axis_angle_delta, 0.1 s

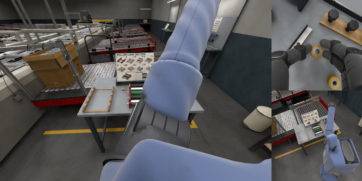R 10 -1021 51, 33 -46 -82, -73 -68 9, 19, tips 0 -22 176, 15 15 175, -15 24 178. Base. Head -74 37. Camera 75 -95 654, 22 -77 -60, -96 -28 0

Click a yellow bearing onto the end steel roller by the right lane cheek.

position: 0.3 3.6 2.1; rotation: 0.56 -0.65 -0.51 18.1; gripper: 0.2; thumb: 0.0 1.1 -0.4; index: 0.0 -0.2 -0.1; middle: 0.0 -1.3 -0.4
base: 0.0 0.0 0.0
head: 0.1 0.0
